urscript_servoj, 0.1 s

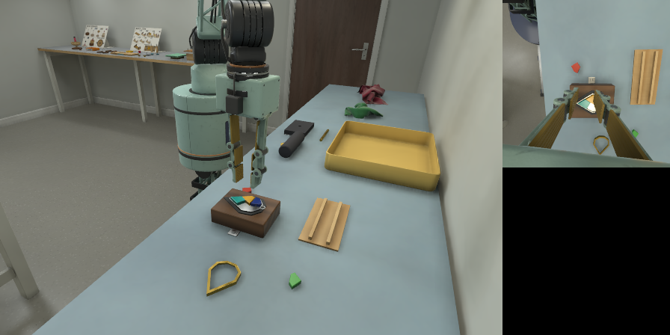R joints 51 37 114 0 29 47, 470 -542 101, 0 -1 -100, 99 -13 1, 41. Torso joints 162. Camera 759 -1137 462, -38 81 -46, 90 43 2
servoj([0.8882, 0.6377, 1.9852, -0.0047, 0.5089, 0.8166])
rq_move(196)
set_torso([0.162])

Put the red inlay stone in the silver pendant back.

servoj([0.8790, 0.6176, 2.0682, 0.0030, 0.4536, 0.9761])
